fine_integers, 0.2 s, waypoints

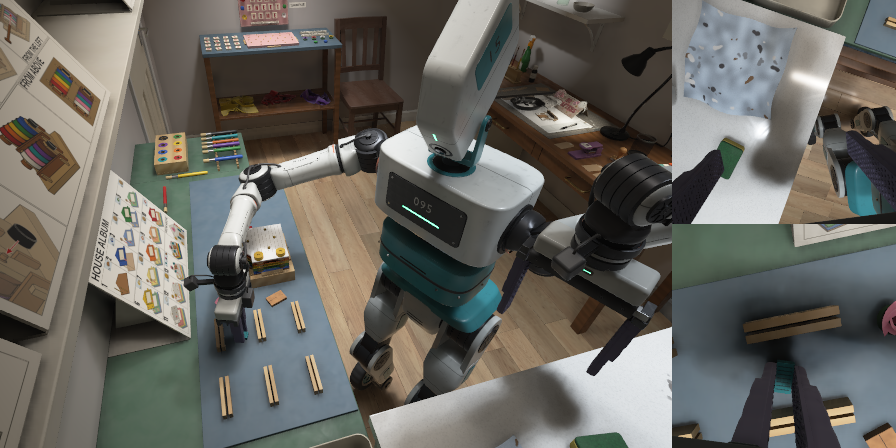R 515 -212 27, 1 0 -100, -72 -70 -1, 17. L 287 334 403, 0 0 -100, 0 -100 0, 128. Base. Camera 767 374 912, -53 -54 -65, -73 68 3
51503,-21160,2715,-28888,12187,-80,1724,28685,33391,40301,31386,63,29,12800,0,0,0

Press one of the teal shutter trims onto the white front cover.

50382,-22001,4794,-28966,11922,-31,31,28669,33387,40308,31386,63,32,12800,1,0,4
